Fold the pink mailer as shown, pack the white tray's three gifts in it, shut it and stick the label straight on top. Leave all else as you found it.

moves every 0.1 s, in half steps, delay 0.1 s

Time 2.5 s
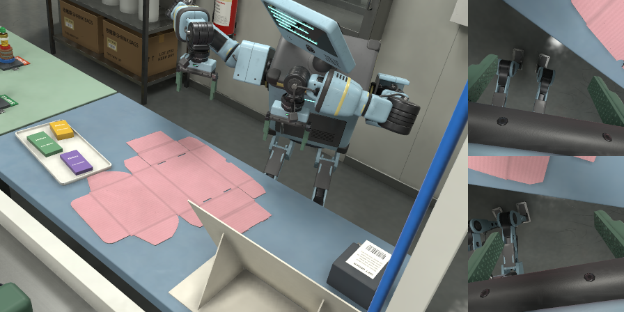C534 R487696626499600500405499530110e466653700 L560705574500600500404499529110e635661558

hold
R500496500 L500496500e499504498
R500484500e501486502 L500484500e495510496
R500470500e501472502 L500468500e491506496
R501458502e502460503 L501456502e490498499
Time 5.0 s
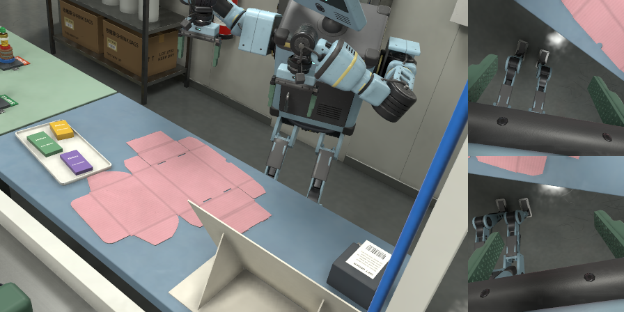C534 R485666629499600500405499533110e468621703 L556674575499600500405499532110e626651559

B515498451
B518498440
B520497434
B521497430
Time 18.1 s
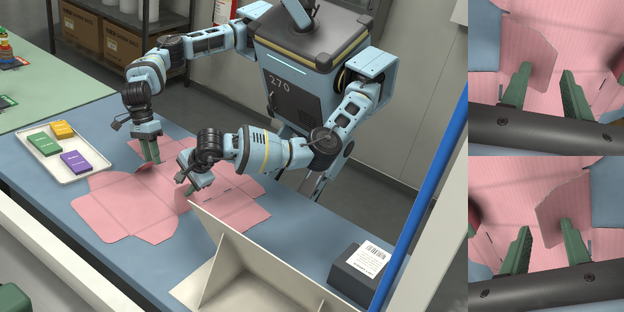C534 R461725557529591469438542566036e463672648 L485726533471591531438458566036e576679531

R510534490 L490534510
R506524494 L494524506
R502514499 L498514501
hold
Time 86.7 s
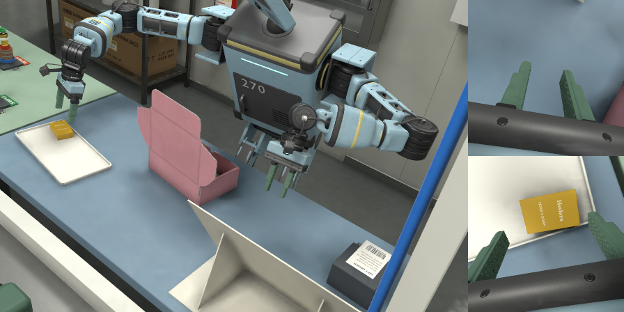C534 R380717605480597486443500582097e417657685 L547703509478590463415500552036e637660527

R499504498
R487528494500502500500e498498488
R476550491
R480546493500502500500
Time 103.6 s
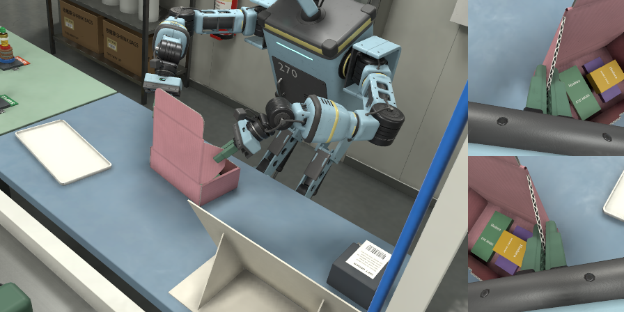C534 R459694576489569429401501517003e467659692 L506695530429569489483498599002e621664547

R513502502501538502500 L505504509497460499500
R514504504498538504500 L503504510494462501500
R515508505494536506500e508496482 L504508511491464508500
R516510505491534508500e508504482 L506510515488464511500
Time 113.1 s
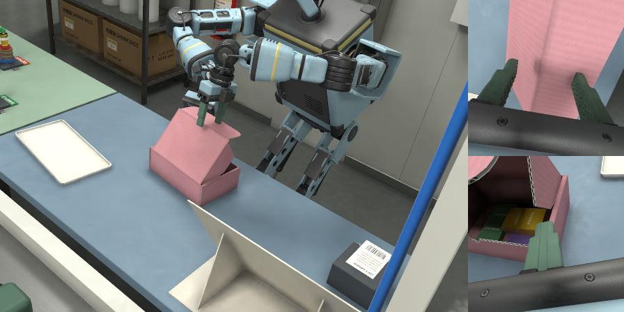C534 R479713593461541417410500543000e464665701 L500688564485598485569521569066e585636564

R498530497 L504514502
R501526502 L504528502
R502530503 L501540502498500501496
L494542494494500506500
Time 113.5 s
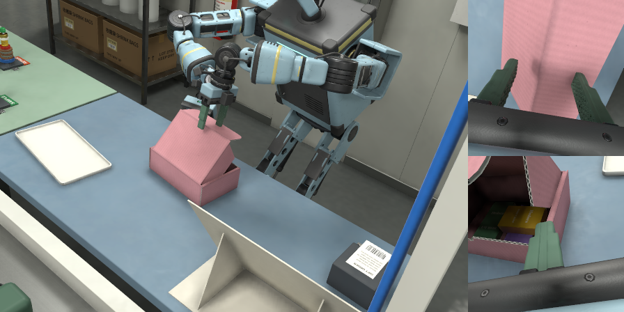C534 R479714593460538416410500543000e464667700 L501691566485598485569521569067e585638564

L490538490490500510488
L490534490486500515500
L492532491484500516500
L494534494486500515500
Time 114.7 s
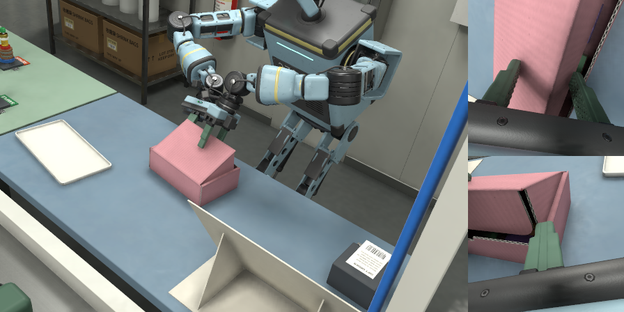C534 R479714592460537416410500543000e464668701 L501711566466588467562548562060e590644559

L497512495
hold
hold
R499530498507498496500 L501516497508498491500
R501530497 L503522498518498483500
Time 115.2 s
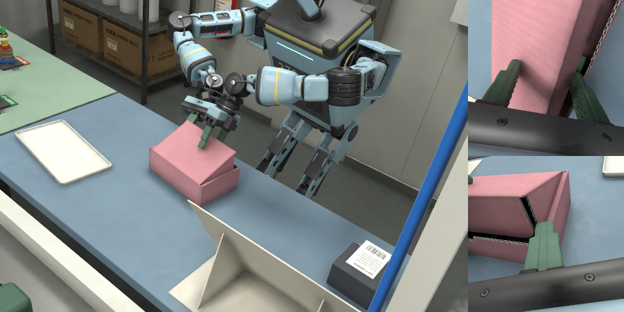C534 R479714592460537416409500542000e464668701 L501711566466588467563547562060e590645559

L505522497521498476500
R500528500 L506516499525498475500
R498514501 L512514505526500474500
R498494505 L516514512522500478523
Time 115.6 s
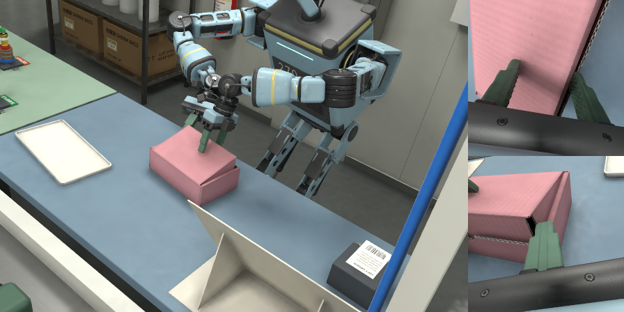C534 R479714592461537416409500542000e464668701 L502714567479596479567530568061e587647560

R502470520e495464515 L513522511508500491500
R505450534e493456525 L506526503492498507500
R506464527 L503530501486498512500
L502532499488500511500
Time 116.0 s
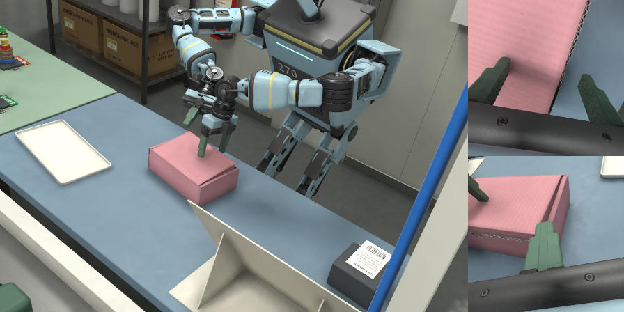C534 R480707597462540417409500542000e463661705 L504718568483597483568524569084e588650559

R499500498 L499528498490500510500e505500497
L499520498491500508500
L500516500495500503500
R500500500500500500510 L500508500500500500496
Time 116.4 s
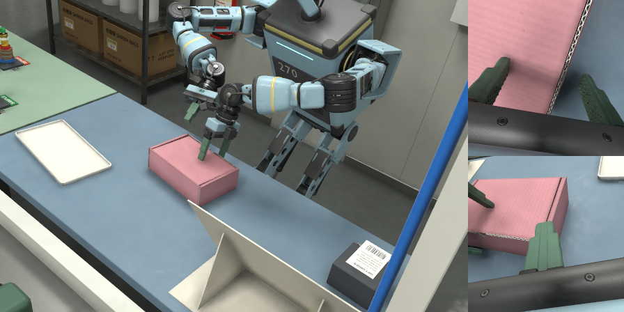C534 R480706598462540417409500542000e463661705 L504722568476594476566534567084e589649559

R504488507 L500484500498500501500
R511474515500500500513 L500458500496500505500
R513468518 L497440499494500506500
R512470516500500500504 L499442498494500506500
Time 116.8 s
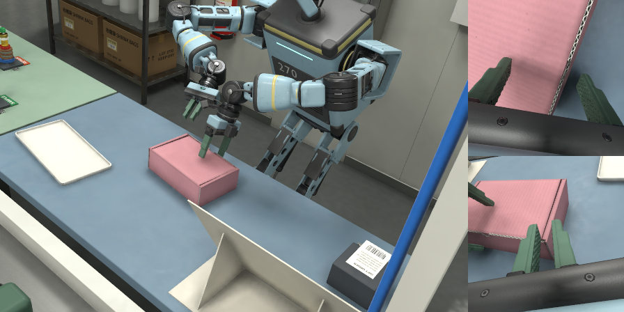C534 R481704599462540417409500542016e462660707 L504718568473592473565539566080e590647559

R510478513 L499456498494500506500
R508484509 L499468498496500505500
R505492504 L499484498
Le501492502
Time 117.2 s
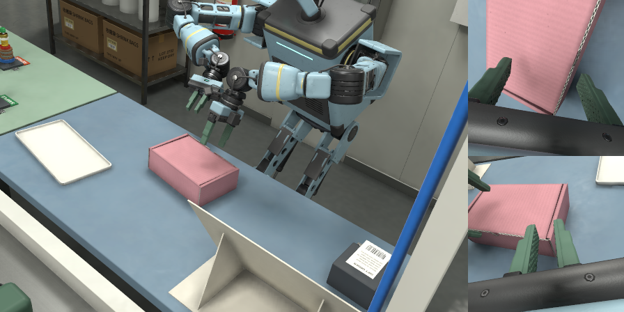C534 R484698603462540417409500542020e462657709 L504707568469590469563544564080e592642558

L500500500
hold
R498500501 L503500498500500500495
R493502504502502499500 L528496480496500500500
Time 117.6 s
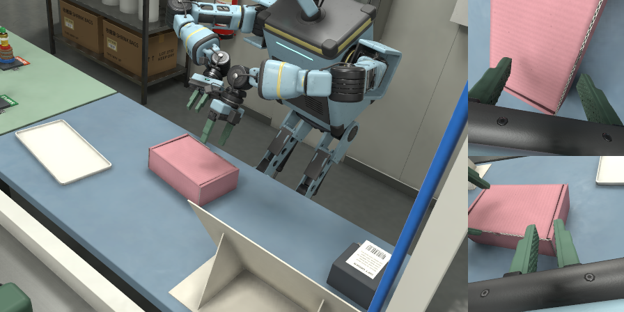C534 R484698603462540417409500542020e462657709 L504707568469590469563544564080e592641558

R490502506503506498505e500490500 L554490458494498501500
R486502508503506498500e501488502 L573486442492496502500
R484502509503506498500 L581484436490496503494
R481502511503508498500 L584484434490498503500e596488475
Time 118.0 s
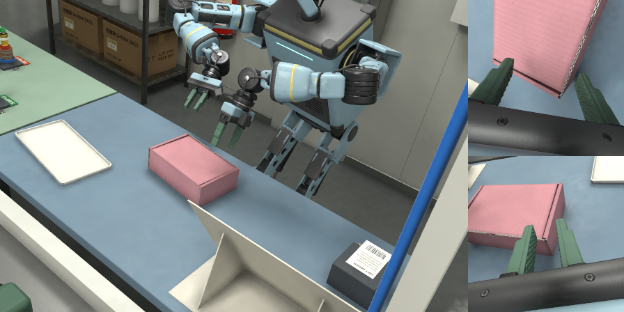C534 R482698604460542419411501545025e462655710 L516704558468588463561548563070e608639552

R481502511503510498500 L584486434490498503500
R481504511503510498500 L583486432490498503500
R482504508503508498504 L583488432492498502494
R480502509503508498500 L583488432492496502500e599510497
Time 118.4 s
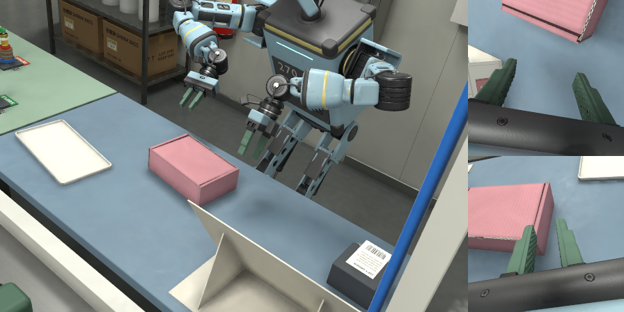C534 R477699606455545423414501551026e462654711 L534701543466584457559555560064e630640549

R481502511503508498500 L583490432492496502500e596512503
R482502513503508498500 L583488432492498502500e599518508
R481502511503508498500 L583488432493498504497e597524514
R481502511503508498500 L586488433491498505500e594528520
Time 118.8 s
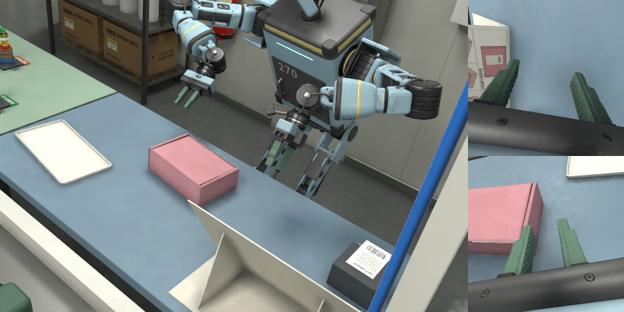C534 R474699609452547426417501555029e462654712 L550698530465581452557559558063e646642550

R481504511503508498503 L584490436493498504496
R481504511503510498500 L585486440493498504500
R481502511503510498500 L587484439494500506497
R481504511503508498500 L589484442494500506500
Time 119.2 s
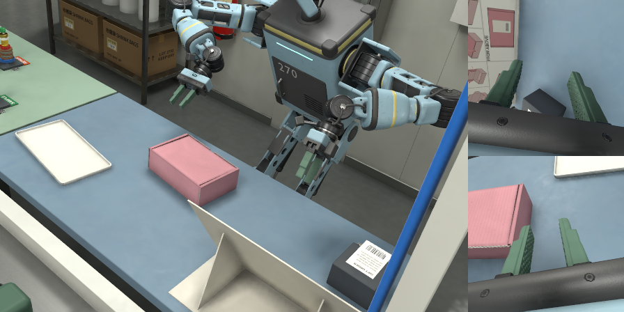C534 R469700611447550432421501561032e462654714 L571695514463576447553565555053e671652557

R481502511503508498500 L589484447494498506496
R483504510502508496500e501490502 L592484448495498507500
R484502509502506496504e500490504 L593486449497500506496
R484502509503506498500 L595492453497502506500
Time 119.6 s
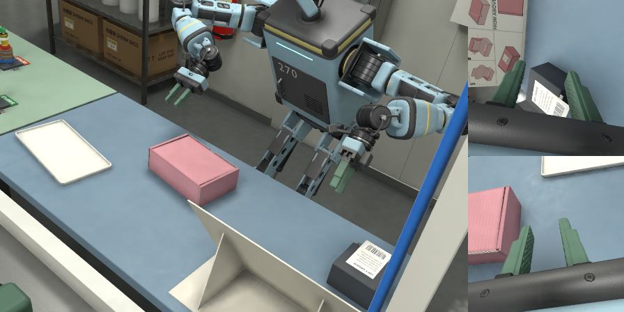C534 R465700613445553435424501566032e462653715 L589692503460572444550569553049e682659564

R484502509503508498500 L594500456498500508493
R486500508502506499500 L595512460498500508500
R488502507502506499500 L590522465499502507500
R488502507503506498500 L575530471499502507500
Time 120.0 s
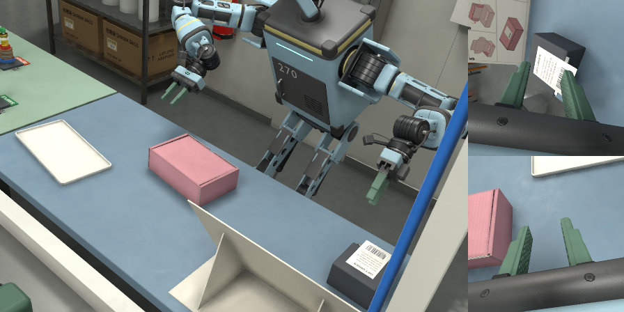C534 R462701615443555439428501569036e462652716 L610692493455569443546572551038e693667575

R490502506503504498500 L561540477501500506500
R490502506502504499500 L530550483
R491502505502504499500 L505558488
R491502505502504499500 L492552491
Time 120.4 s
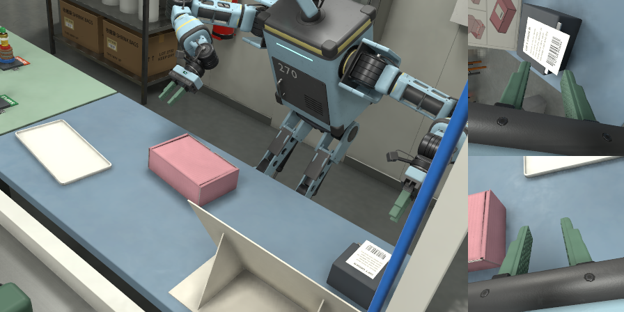C534 R460701617441557443431500572036e462652716 L623701488452567444543574551038e696669580

R493500504 L494540494e495504496
R497500502500502500500 L496522498498500501500
hold
hold
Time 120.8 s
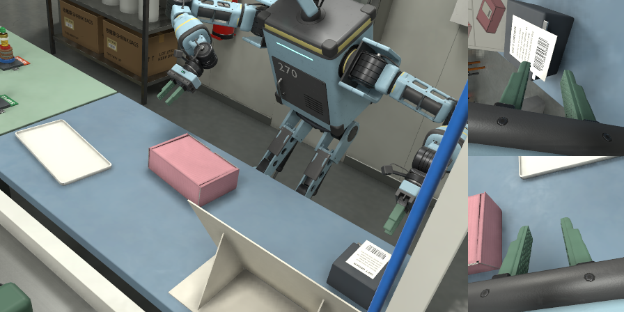C534 R459701617440557444432500573036e462652716 L622709486452567443543575551038e696670579

hold
L492510482
L484522463
L477530460
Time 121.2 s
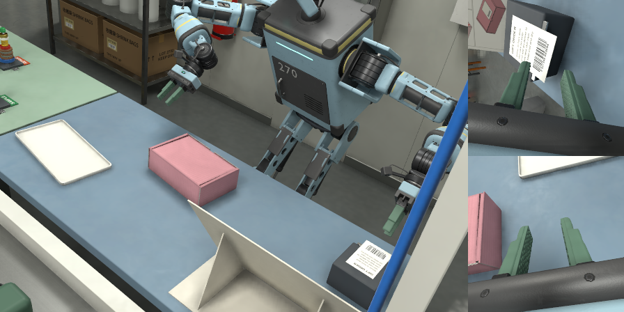C534 R459701618440557444432500573036e462652716 L621710485452567443543575551038e695669578

L478530469
L481522479
L487514485
L491502489
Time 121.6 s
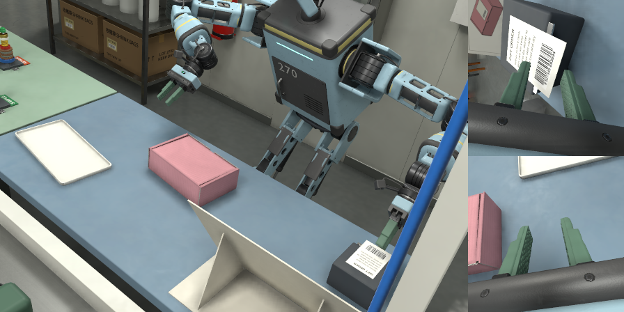C534 R459701617440557444432500573036e462652716 L616716478452567443543575551038e689664570

L492492491500500500496
L498484497
L500482500
L501490502
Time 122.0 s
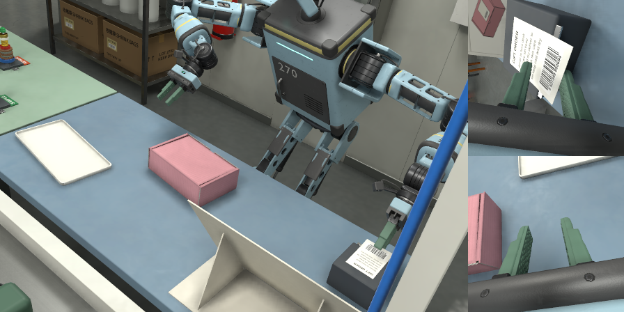C534 R459701617440557444432500573036e462652716 L615714476452567443543575551034e687663568

hold
hold
L500500500500500500466
hold
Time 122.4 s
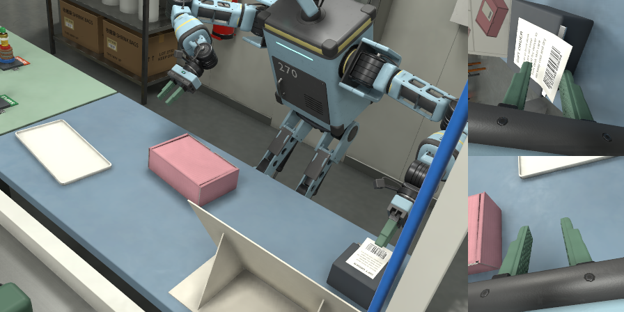C534 R459701617440557444432500573036e462652716 L615713476452567443543575551034e687663569

hold
hold
hold
hold
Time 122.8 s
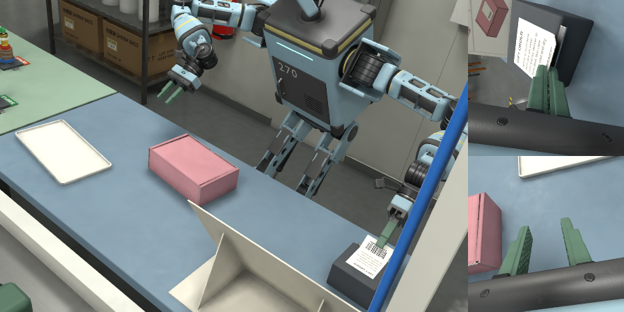C534 R459701617440557444432500573036e462652716 L615713476452567443543575551000e687663569

L500498500
L502488503
L505474504
L508456509
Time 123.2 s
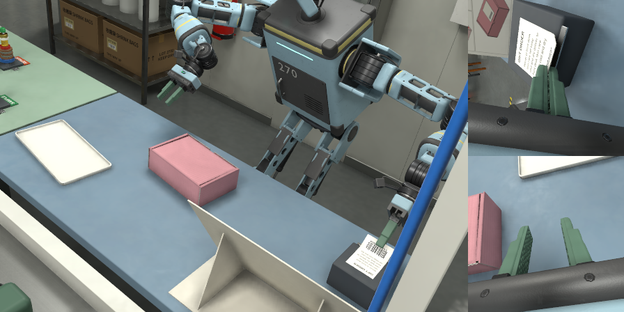C534 R459701617440557444432500573036e462652716 L615712476452567443543575551000e688664569

L509438511
L510426513
L510424513
L509436511
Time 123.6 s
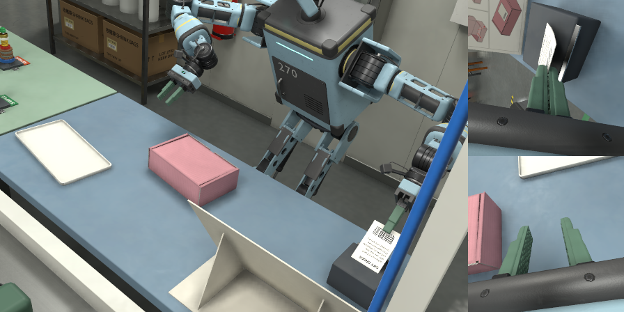C534 R459701617440557444432500573036e462652716 L617699479452567443543575551000e690665572

L506456506
L502476503
hold
hold
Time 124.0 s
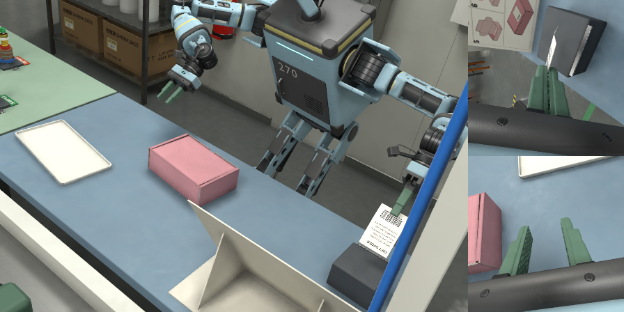C534 R459701617440557444432500573036e462652716 L618689481452567443543574551000e691665573

hold
L474484515498498501500
L445466533496498500500
L425458547494498501500
